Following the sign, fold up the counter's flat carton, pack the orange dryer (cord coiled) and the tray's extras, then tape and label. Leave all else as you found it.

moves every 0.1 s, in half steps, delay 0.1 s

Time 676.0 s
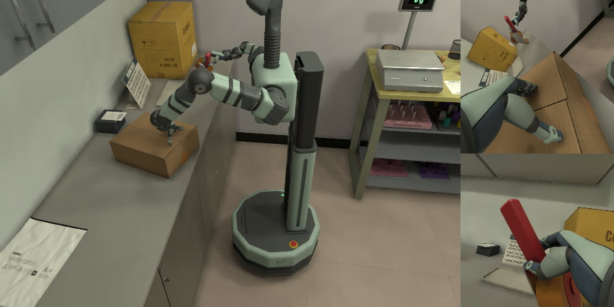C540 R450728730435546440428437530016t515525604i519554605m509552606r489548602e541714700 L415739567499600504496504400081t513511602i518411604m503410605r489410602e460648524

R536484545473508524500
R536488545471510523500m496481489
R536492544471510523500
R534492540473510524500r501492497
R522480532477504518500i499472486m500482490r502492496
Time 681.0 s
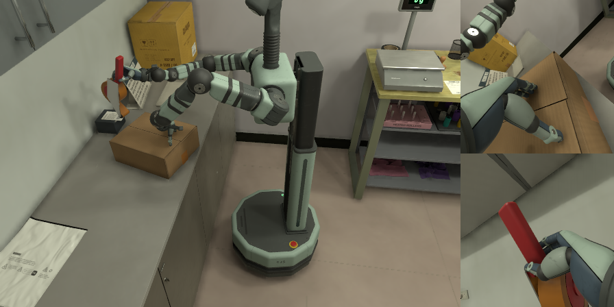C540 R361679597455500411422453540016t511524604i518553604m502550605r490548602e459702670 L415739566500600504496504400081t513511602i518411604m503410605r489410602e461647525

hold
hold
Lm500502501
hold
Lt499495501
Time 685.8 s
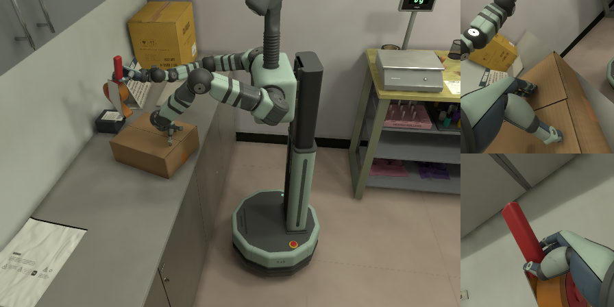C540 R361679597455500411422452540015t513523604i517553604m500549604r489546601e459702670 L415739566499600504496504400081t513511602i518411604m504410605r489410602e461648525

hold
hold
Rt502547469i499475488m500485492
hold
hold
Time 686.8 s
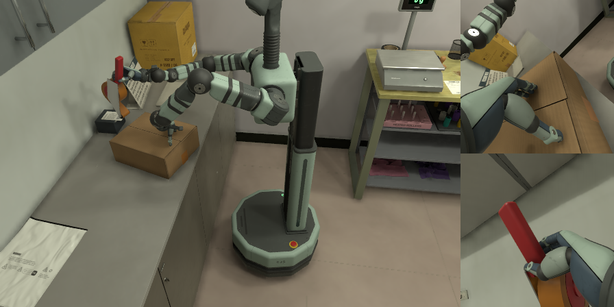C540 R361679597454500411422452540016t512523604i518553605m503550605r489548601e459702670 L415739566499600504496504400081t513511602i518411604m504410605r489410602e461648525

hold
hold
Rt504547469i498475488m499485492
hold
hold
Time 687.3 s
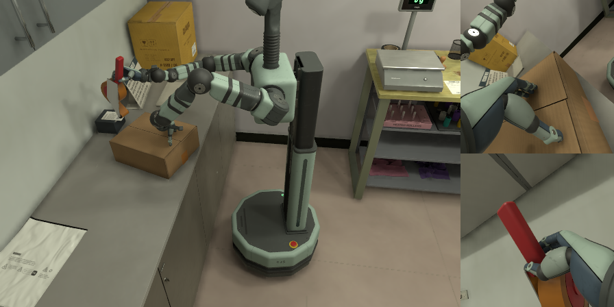C540 R361679597455500411422452540016t512524604i518553605m502550605r489548601e459702670 L415739566499600504496504400081t513511602i518411604m504410605r489410602e461648525

Ri499474487m503483490 Lm499505501
hold
hold
R479506507498500494500m501484491 L502516499
R451516516495500489500e483502466 L502518499t500493501
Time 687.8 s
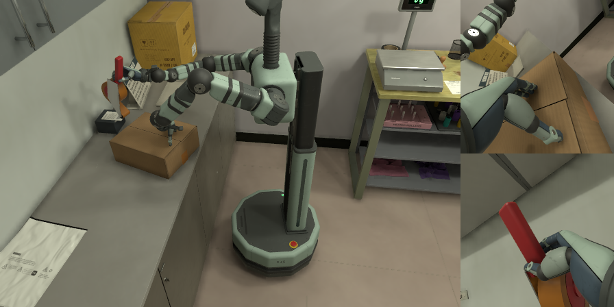C540 R360679598455500411422453540016t512524604i516553605m504550605r489548601e459702670 L415739566499600504496504400081t513511602i518411604m503410605r489410602e460648525

R424528525490500482500
R416540527490500480500m503483490
R442564518493500483500
R477592507496500491500 Lt500493502
R496610502497500493500m500484492 Lm500505500
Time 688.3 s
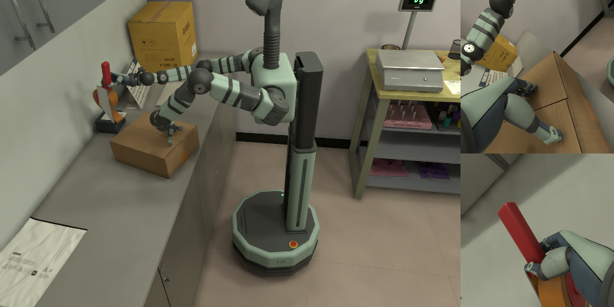C540 R344691602455500411415468542016t511524604i516553605m505551605r489548602e453701658 L415739566499600504496504400081t513511602i518411604m503411605r489410602e460648525

R501602502497500493500 Lt499493502
R503564501493502483500 Lm500503501
R505524502487502473500
R506496504484500468500 Lm500502501
R506496504483500466500 Lt499492501m500502501
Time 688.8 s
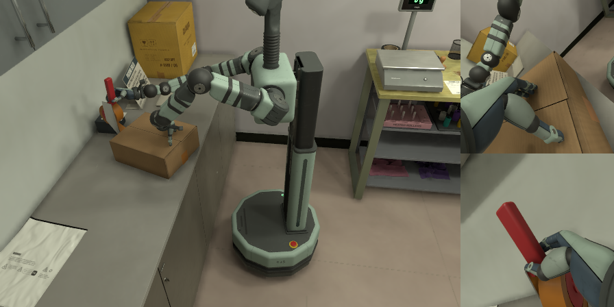C540 R344709603455500411412485545016t511524604i517553605m506551605r489549602e455709655 L415739567499600504496504400081t513512602i518411604m503412605r489410602e460648525

R504496505483500466500e501492513
R504496505483500466500t508547469i500476488 Lt499493501m500502501
R506498504483500466500r502489496 Lm500502501
R506496504484500468500
R506496504482500467500t513546470i499479489m498482490r502486494
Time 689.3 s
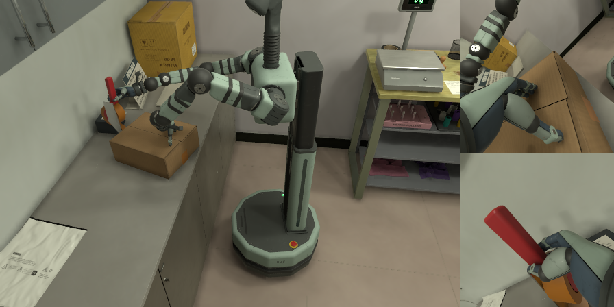C540 R345709605455500411413519544014t504524603i517551604m506552606r489555604e456706660 L415739566499600504496504400081t513511602i518411604m503411605r489410602e460648525

R505494502482500467500 Lm500502500
R505498502483500466500t518545471i499481491r501483493 Lm500501500
R505496502483500466500
R505494502483500466500t523545471i498485493m501480489r501482492
R505490502485500469500t526545470
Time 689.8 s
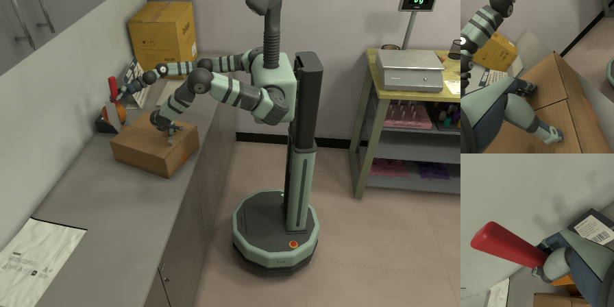C540 R346708606454500411423550540011t496526601i516546603m503553606r490560604e454701661 L415739567499600504496503400081t513511602i518411604m504411605r489410602e460648525

R506484500490498480500t529545470r500481492
R505476496 Lt498494501
R504470494t531545469i502488494r498481492
R504468494498500496500 Lm499500501
R504470494
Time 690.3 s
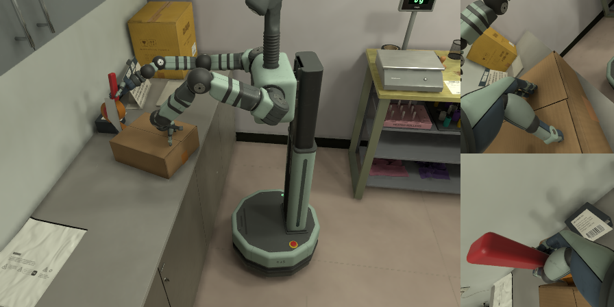C540 R346703607454500411428559537010t494526601i515546603m506552605r492562603e453695660 L415739567499600504496503400081t513511602i518411604m504411605r489410602e460647525

R502470495r498482493
R502474495
R504478494
Rt530545468m499480488r498482493
R505494496 Lt498494501m499499501
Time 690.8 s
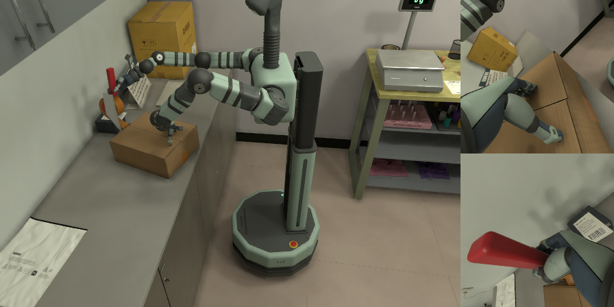C540 R345697606454500411429559537010t495527601i515546603m506552605r491562603e452692659 L415739566499600504496504400081t513511602i518411604m503411605r489410602e460648525

hold
hold
Ri502489495m501480489r499483494
Lm499499500
hold
hold
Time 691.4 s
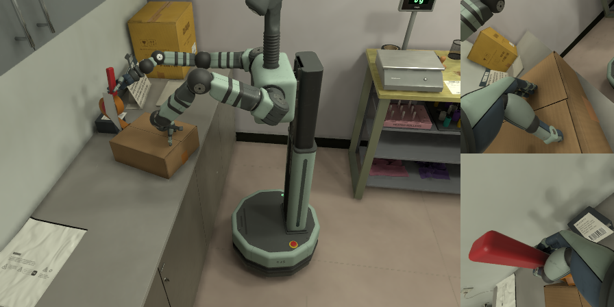C540 R345697607454500411428559538010t495527600i518546603m504554605r491563603e452691660 L415739566499600504496504400081t513511602i518411604m503411606r489410602e460648524

Lm499498500
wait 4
Lm500498499
hold
hold
Lt497495501
hold
hold
Lt497495500
hold
Lm500498501
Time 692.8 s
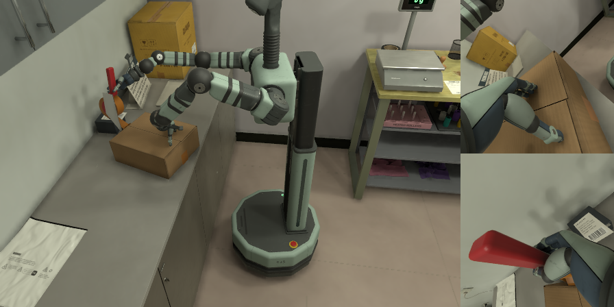C540 R345697607454500411428559537010t495527600i518546603m505554605r491563603e452691660 L415739567499600503497503400081t513512602i518411604m503410605r489410602e460647525

Lt497494501
Lt497493502
hold
hold
Lt497492502
hold
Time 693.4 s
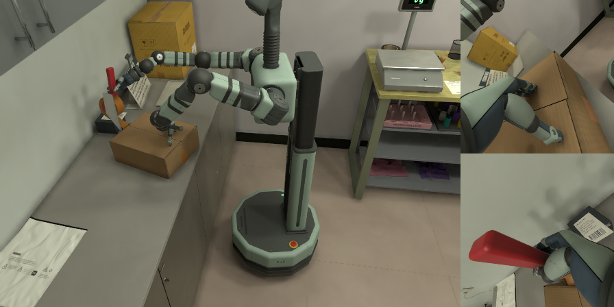C540 R345697607454500411428559537010t495527600i518546603m505554605r491563603e452691660 L415739567499600504497504400081t513511602i518411604m503410606r489410602e460647525

Lt497493501
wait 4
Lt496494501m499499500
Lt496495500m499500500
hold
hold
R509498490500498500500
R514494487502498506500
R522492484505498511500 Lt497494501
R523490484506498515500
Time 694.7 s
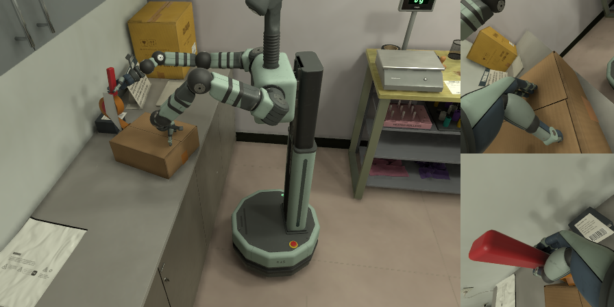C540 R347697606454500411427556538010t495527600i518546603m505554605r491563603e453693661 L415739566499600504497504400081t513511602i518411604m503410605r489410602e460647525

R526492480509498516500i498488495m500479489r498483494 Lt497493501m501500500
R525490481509498516500
R524490479509498516500
R525490481508498518500
R526492480512498523500 Lm500501500
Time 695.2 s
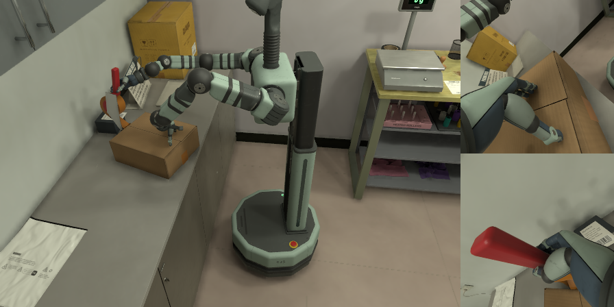C540 R352694602454500411419540542011t495527601i515547604m503554605r489563603e456697666 L415739566499600503497503400081t513511602i518411604m503410605r489410602e460647525

R528496479513498527500i501487494m502480490r500485495 Lt496493502
R530498479515500531500 Lt496492502
R530500479515500531500 Lm500501501
R530498479516498532500
R530498479518498532500t528545467i502484492m504480490r501487496
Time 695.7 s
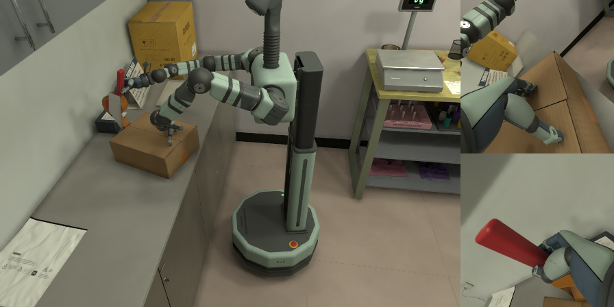C540 R359693598454500411412512546013t497527601i514549604m500555606r488561602e459702670 L415739567499600503497503400081t513512602i518411604m503411605r489410602e460647525

R530498479518500532500
R534500477515500531500
R537504476513498527500
R542506476513498525500 Lt497492501
R544506475512498523500
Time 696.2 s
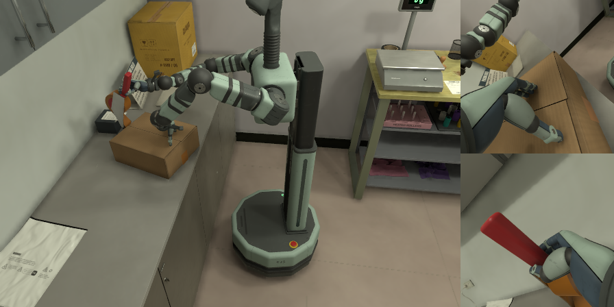C540 R366693593454500411413480545015t501526602i513551604m500554605r487558602e461706672 L415739567499600504497504400081t513511602i518411604m503410605r489410602e460648525

R542506476511500521500 Lt497493501
R538510477510500518500 Lm501501501
R535510479509500516500
R533510480508498514500 Lt497494501
R532510482506498515500e507520495 Lt497494500
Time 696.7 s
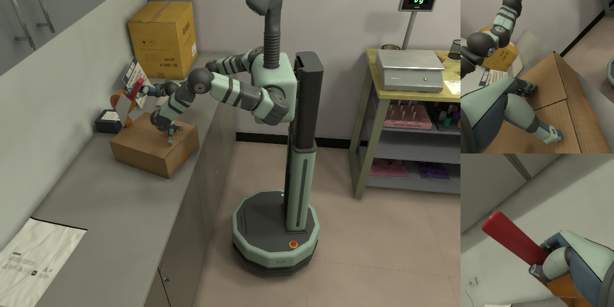C540 R376695588454500411419458542015t502525603i513551604m500554605r487557601e463710672 L415739566499600504497504400081t513511602i518411604m503410605r489410602e460648525

R532512482506500510500t523546466i503481492r502491498
R530512483506500508500 Lt497495500
R530510483504500505500 Lt497494501m501502500
R531508485502500504500
R532508482501500502500i503479491r501491497
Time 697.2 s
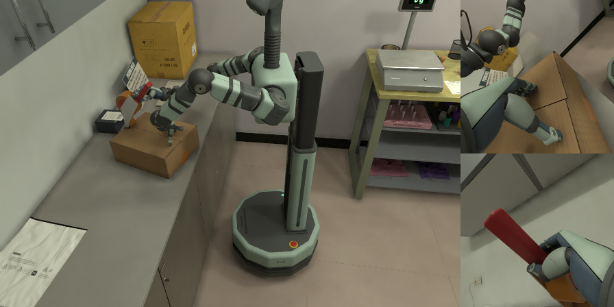C540 R386696583455500411426445538015t507525603i514552604m500554605r488556602e464714671 L415739566499600504497504400081t512511602i518411604m503410605r489410602e460648525

R533508480502500499500 Lt497493502
R535506479502500499500
R535506479
R536508478
R536506478e508520492
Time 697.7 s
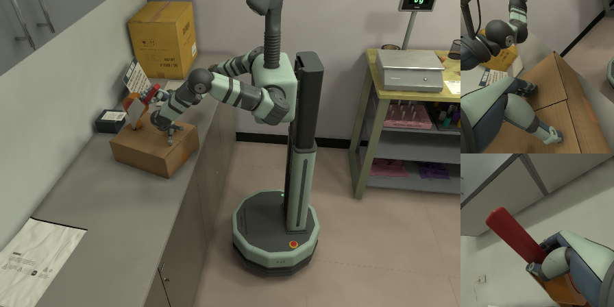C540 R394697579454500411428442537015t508525603i515552605m500554605r488555602e465716671 L415739567499600504497504400081t512512602i518411604m503411605r489410602e460648525

R535506479
R535506479 Lt498493501
R530506483
R522504486 Lm501501501
R512504493 Lt498494501
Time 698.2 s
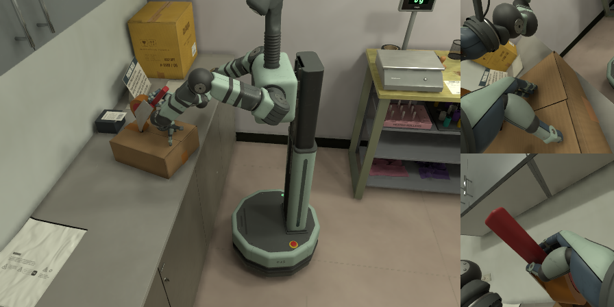C540 R403697574454500411428442537015t508525603i515552605m500554605r488555602e466719669 L415739567499600503497503400081t512511602i518411604m503410605r489410602e460648525

Lt498495500
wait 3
Lm501502500
hold
Lt498494501m501503500
hold
Lm501503501
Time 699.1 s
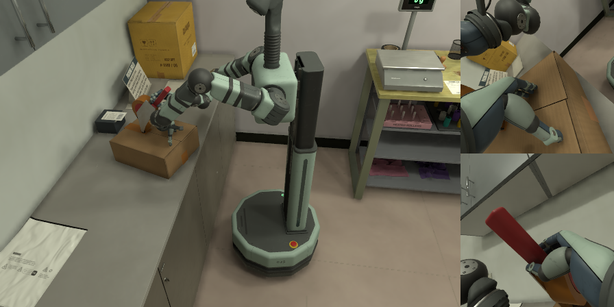C540 R405697573455500411428442537015t509525603i515552605m500554605r488555602e466720668 L415739567499600504497504400081t513511602i518411604m504410605r489410602e460648525

Lt498493502
hold
hold
Lt498492502
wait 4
Rt517546466i502478490m504480490r501492498 Lm500501501
Lt498493501
Rt517546466m503479489
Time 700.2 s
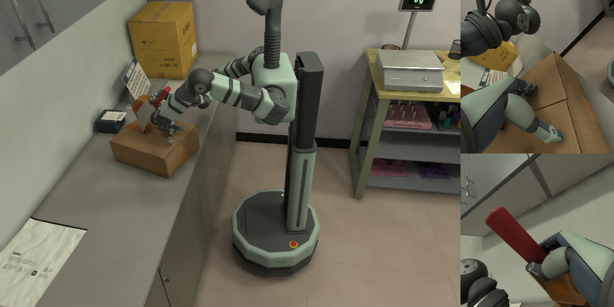C540 R405697573455500411428442537015t510525604i515552605m504553605r488555602e466720668 L415739567499600504497504400081t513511602i518411604m504411605r489410602e460648525

Rm498478487
Lt498494501
Rm501479488r501491497
Lt498495500
hold
Lm500502500
Lt499495501
hold
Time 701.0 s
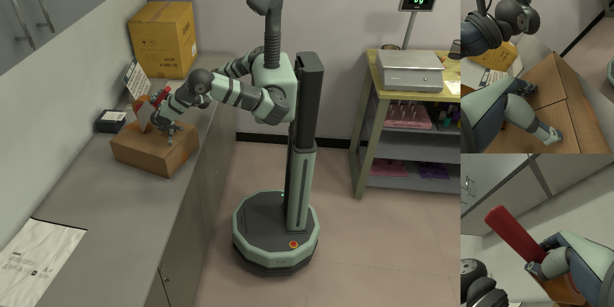C540 R405697573454500411428442537015t511525604i515552605m504553605r488555602e466720668 L415739566499600504497504400081t512511602i518411604m503410605r489410602e460648525

Lt499494501
hold
hold
Lt499493502
hold
hold
hold
Lt499492502m500501501
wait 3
Lt499493501
hold
Lt499494501
hold
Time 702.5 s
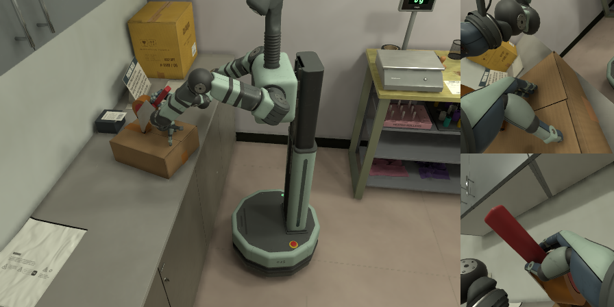C540 R405697573454500411428442537015t511525604i515552605m504553605r488555602e466720668 L415739566499600504496504400081t512511602i518411604m503410605r489410602e460648525

hold
R501504497 L501496497t499488503i499502500m500502500r500503500
R503504497 L494478492504498498500t500486503i499505501m500505500r500506500
R504504494 L469472472502490499500t501485502i500508501m500508500r500509500
R508504494 L449480450497482499500t501488500i500509501m500510500r500510500
R510504492 L436490436494478500500t500491500i500510500m500511500r500511500
R510502492 L434498437494478500500t500492500i500511500m500511500r500511500
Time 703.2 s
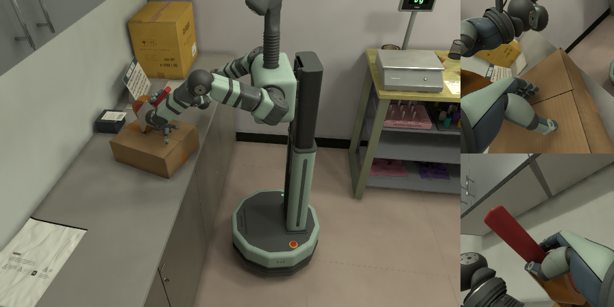C540 R405697572454500411428442537015t511525604i515552605m504553605r488555602e466720668 L409735561500600503503503400064t513495605i518419605m503418605r489419602e461648521

R508502492 L456512458496484500500t500499500i500511500m500511500r500511500
R508504494 L481524482t500500499i500505500m500505500r500505500
R509504496 L498526496t500499500i500504500m500505500r500505500
R511502495 L503522501t500491499i500505499m500503499
R519502488 Lt502470493i500517497m500509498
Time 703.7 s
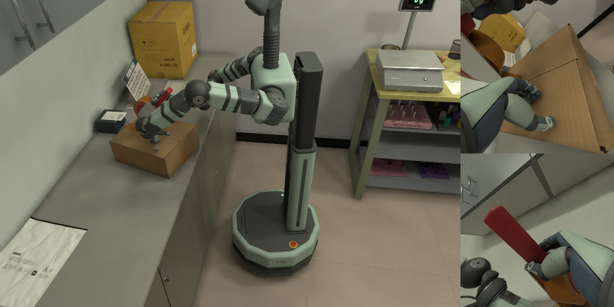C540 R407697571454500411428442537015t511525604i515552605m504553605r488555602e466721667 L400739552500600500514500401046t513490604i518431605m503431605r489432602e458654517

R525504483 Lt505452479i499527492m500515496
R529504481498500494500t515546466i501477489m501480489 L503514501t506451476i499526491m500516496
R533504482 Lt499520505i500487503m500495503
R535502481498500494500 Lm500488504r500499501
R522504486m503482491r501491497 Lt499530509i501482504m500487504
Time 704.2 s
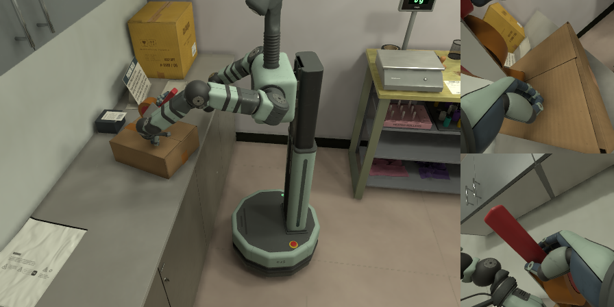C540 R413697567454500411427442537015t512525604i518552605m501553605r488555602e466724663 L400740552500600500514500401000t514457596i516450601m503446602r490434601e458655517

R508504494 Lt499518502i502484502m500489502
Lt500515501i502488501m500493501
Lt499514501i501490501
R500500500500500500500 L500500500500500500500t499513501
Lm500496501
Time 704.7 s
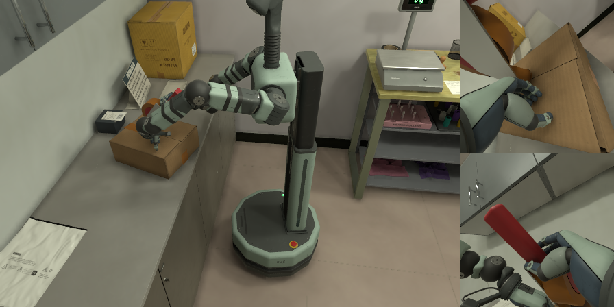C540 R416697565454500411427442537016t513524604i519552605m500553605r489554602e466725662 L400739552500600500514501401040t513485604i518433606m503433605r490434602e458655517

Lm500498501
Li500504500m500499501
Rt512546467i498476488m504482491r501491497 Lt499501500i499506500m500500501
R504502498 L504504500t500497500i499506499m500501500
R509506496496500491500 L504510500t500494500
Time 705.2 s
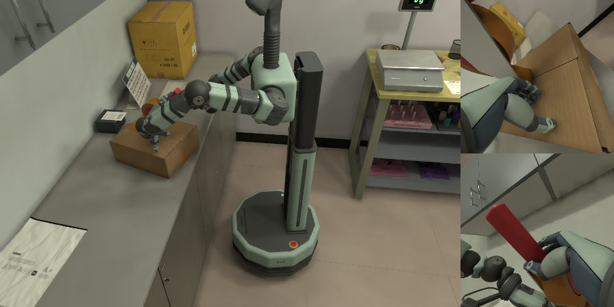C540 R416696566454500411428441537015t514525604i518552605m500553605r489554602e466725662 L399739552499600501514501401051t512494605i518431606m503431606r490434602e458655517

R516508491495500487500i500477489 L504514498497500499500t500494500m500502500
R525508487495500487500 Lt500492500
R530506483 L504514498t501491499m500503500
R533506480497500493500m504481490r501490496 Lt501491499m500504500
R535504479497498493500 Lt501491499
